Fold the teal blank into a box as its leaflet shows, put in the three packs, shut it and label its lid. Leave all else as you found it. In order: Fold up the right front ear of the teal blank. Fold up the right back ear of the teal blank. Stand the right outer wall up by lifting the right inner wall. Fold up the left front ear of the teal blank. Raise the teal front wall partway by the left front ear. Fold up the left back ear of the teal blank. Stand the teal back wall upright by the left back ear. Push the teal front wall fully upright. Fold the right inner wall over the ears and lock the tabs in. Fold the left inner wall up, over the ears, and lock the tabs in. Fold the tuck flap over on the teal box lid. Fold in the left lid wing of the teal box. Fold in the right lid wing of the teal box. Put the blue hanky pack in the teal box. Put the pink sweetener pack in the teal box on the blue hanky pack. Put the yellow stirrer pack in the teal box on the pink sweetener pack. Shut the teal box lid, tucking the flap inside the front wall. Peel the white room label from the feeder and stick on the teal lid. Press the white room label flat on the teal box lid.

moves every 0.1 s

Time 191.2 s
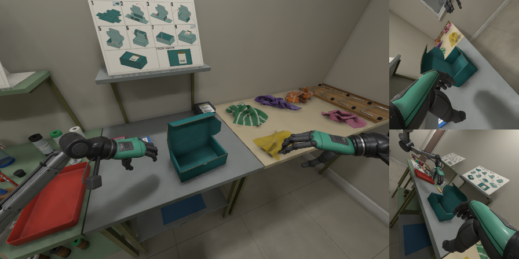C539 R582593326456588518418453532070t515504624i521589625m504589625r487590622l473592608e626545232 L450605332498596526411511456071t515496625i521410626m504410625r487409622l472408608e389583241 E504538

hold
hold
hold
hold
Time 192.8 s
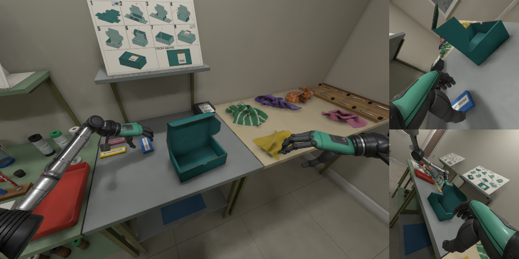C539 R582593326456588518418453532070t515504624i521589625m504589625r487590622l473592608e626545232 L434620375509596527411520459071t515496625i521410626m504410625r487409622l472408608e403583272 E504538

L497509528
L499503510501500500500
L500500500
hold
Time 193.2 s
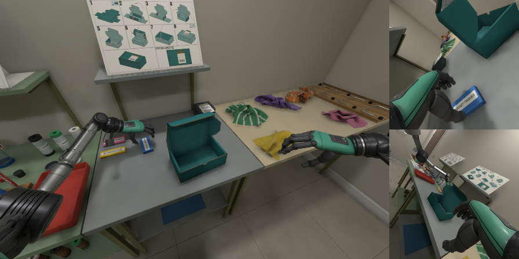C539 R582593326456588518418453532070t515504624i521589625m504589625r487590622l473592608e625545232 L433623382510595528411521460071t515496625i521410626m504410625r487409622l472408608e408580279 E504538

L500502499500500501500
L498514501497499505500
L497526502495499509500
L498527502496498510500
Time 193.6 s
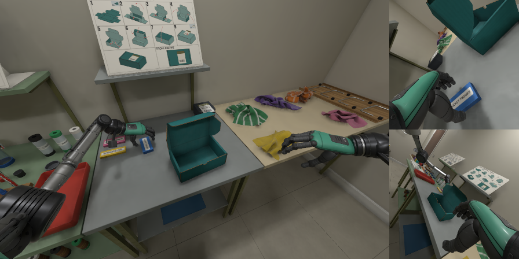C539 R582593326456588518418453532070t515504624i521589625m504589625r487590622l473592608e626545232 L432629382504597524410514458071t515496625i521410626m504410625r487409622l472408608e410580281 E504538

L500521501497498508500
L500514500
L500509500
L500506499
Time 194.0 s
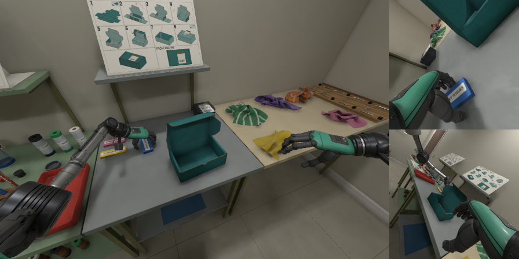C539 R582593326456588518418453532070t515504624i521589625m504589625r487590622l473592608e625545232 L432635383496598522410506456072t515497625i521410626m504410625r487409622l472408608e412580282 E504538

hold
Lt502500500
hold
L498504500t502498500i500502500m500503500r500503500l500505501
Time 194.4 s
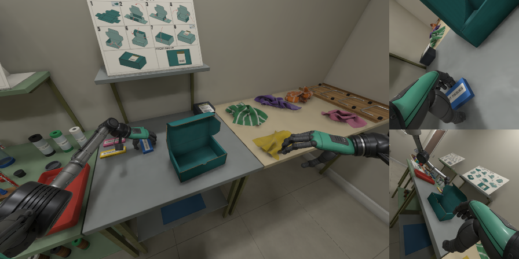C539 R582593326456588518418452532070t515504624i521589625m504589625r487590622l473592608e625545232 L432635382495598521410505456073t514497624i521410626m504410625r487409622l472408608e412580282 E504538

L498502500t502495500i500504500m500505500r500505500l500507501
L499500500m500505500r500505500l500506500
L499499500t501495500i500504500m500505500r500505500l500505500
Lt501495500i500504500m500505500r500505500l500505500
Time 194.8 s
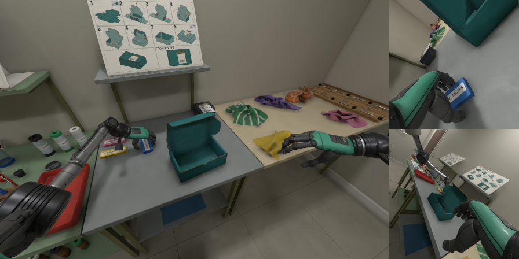C539 R582593326456588518418453532070t515504624i521589625m504589625r487590622l473592608e626545232 L432635382496598521410505456065t514495624i521414626m504415625r488414622l472416609e411580282 E504538

Lt501495500i500504500m500505500r500505500l500506500
Lt500495500i500504500m500505500r500505500l500505500
Lt500495500i500505500m500505500r500505500l500505500
Lt500495500i500505500m500505500r500505500l500505500
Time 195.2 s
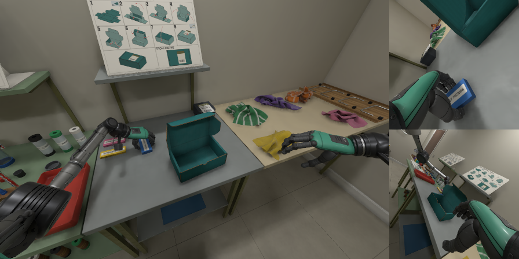C539 R582593326456588518418453532070t515504624i521589625m504589625r487590622l473592608e625545232 L432635382496598521410506457053t515489624i521420626m504421625r488421622l472423609e411580282 E504538

Lt500495500i500505500m500505500r500505500l500505500
Lt501500500i500506500m500500499r500505500l500505500
Lt500498500i500501500m500501500r500504500l501500500
Lt500492499i500502499m500502499r500501500l500499500
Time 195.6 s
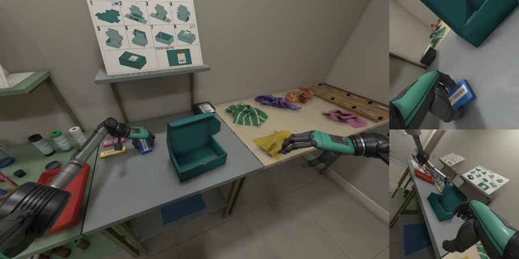C539 R582593326456588518418453532070t515504624i521589625m504589625r487590622l473592608e625545232 L432635382496598522410506457051t515489624i521424626m504423625r487426622l473428609e411580282 E504538

Lt500486499i500503499m500503500r500501500l500498500
Lt500486499i500505499m500503499
L501497500t500486499i500507499m500504499
L501485499t500487499m500505499l500501500
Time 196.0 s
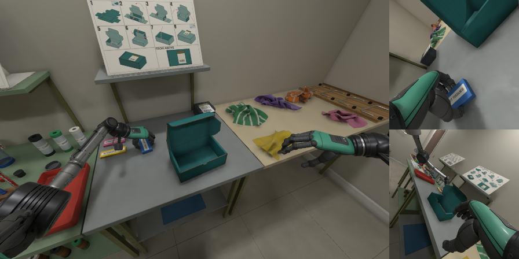C539 R582593326456588518418453532070t515504624i521589625m504589625r487590622l473592608e626545232 L432634382496598521410506457048t515487624i521423625m504424625r487425622l472427609e411580282 E504538

L502473497500499500500r500503499
L503473495499493501500
L505481494499486502500
L507487492499482501500
